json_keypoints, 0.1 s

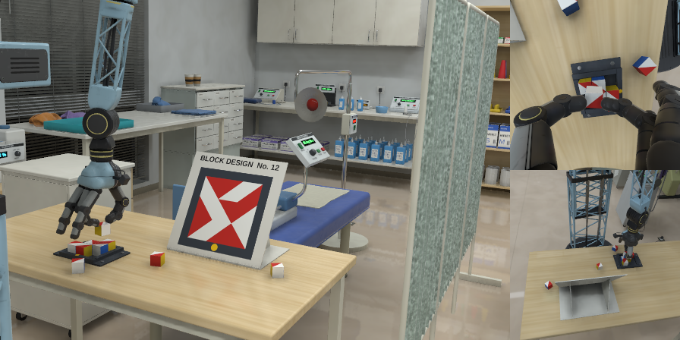R 544 -16 90, -2 1 -100, -91 41 2, 22, tips 0 -25 158, 30 105 171, 0 20 160, -30 105 171. Camera -815 -767 559, 95 23 -20, 24 -97 3
{"arm": {"points": [546.2, -16.3, 210.4, 562.9, -24.2, 90.0, 524.7, -6.9, 90.8], "thumb": [0.0, -25.5, 158.3], "index": [30.3, 105.2, 170.5], "middle": [0.0, 19.8, 160.0], "ring": [-30.3, 105.4, 171.0]}}

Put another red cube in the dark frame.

{"arm": {"points": [551.2, 27.1, 206.2, 561.7, 23.6, 86.0, 535.9, 31.4, 86.5], "thumb": [0.0, -22.4, 157.1], "index": [30.3, 105.3, 170.4], "middle": [0.0, 15.2, 158.1], "ring": [-30.3, 105.4, 170.5]}}
